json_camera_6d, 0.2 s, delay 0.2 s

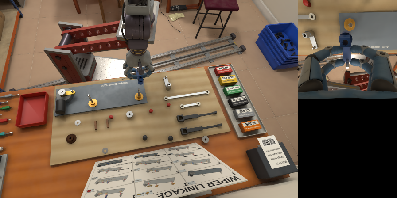R -46 -109 731, -5 46 89, -98 15 -13, 15, tips 18 -17 130, 18 14 130, -18 14 130, -18 -15 130. Base. Camera 1508, 5 -45 -89
{"arm": {"position": [-0.046, -0.109, 0.731], "rotation": [0.190, 0.878, -0.439, -0.980, 0.148, -0.130], "gripper": 0.015, "thumb": [0.018, -0.017, 0.130], "index": [0.018, 0.014, 0.130], "middle": [-0.018, 0.014, 0.130], "ring": [-0.018, -0.015, 0.130]}, "base": [0.000, 0.000, 0.000]}

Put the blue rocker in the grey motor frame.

{"arm": {"position": [-0.161, -0.092, 0.708], "rotation": [0.181, 0.882, -0.435, -0.982, 0.137, -0.131], "gripper": 0.000, "thumb": [0.018, -0.010, 0.127], "index": [0.018, 0.004, 0.124], "middle": [-0.018, 0.003, 0.124], "ring": [-0.018, -0.003, 0.124]}, "base": [0.000, 0.000, 0.000]}
